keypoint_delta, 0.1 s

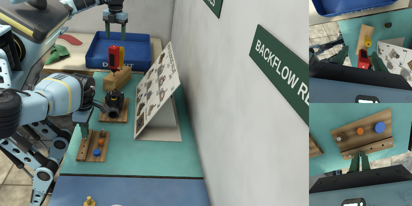R -209 659 784, 0 100 0, -5 0 -100, 8. L -158 453 1285, 0 100 0, 94 0 -34, 69. Base. Camera 703, 4 54 84, 100 -8 0

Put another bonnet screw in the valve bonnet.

R511474519501500495501500504 L500500500496500502504500498 B500500500
